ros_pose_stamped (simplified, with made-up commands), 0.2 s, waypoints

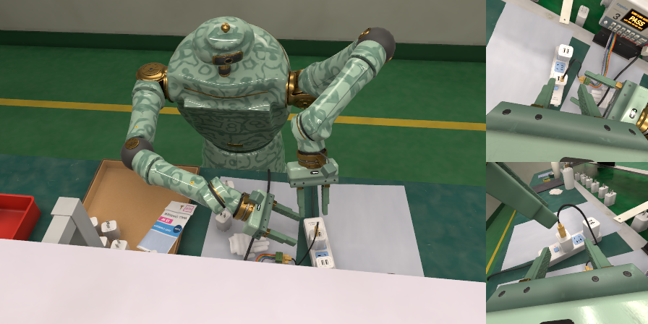R 670 230 843, 10 91 -41, 99 -10 1, 65. L 653 273 903, 46 10 -88, 21 -98 1, 44. Camera 1291 221 1776, -66 -12 -74, -12 99 -4
right_pose: {position: {x: 0.6705, y: 0.2299, z: 0.8433}, orientation: {x: -0.622, y: -0.562, z: -0.406, w: 0.363}}
right_gripper: {position: 0.0647}
left_pose: {position: {x: 0.6531, y: 0.2730, z: 0.9034}, orientation: {x: -0.965, y: -0.105, z: -0.239, w: 0.023}}
left_gripper: {position: 0.0440}

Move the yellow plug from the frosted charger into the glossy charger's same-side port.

right_pose: {position: {x: 0.6701, y: 0.2338, z: 0.8413}, orientation: {x: -0.624, y: -0.560, z: -0.401, w: 0.369}}
left_pose: {position: {x: 0.6532, y: 0.2730, z: 0.9014}, orientation: {x: -0.964, y: -0.107, z: -0.241, w: 0.023}}
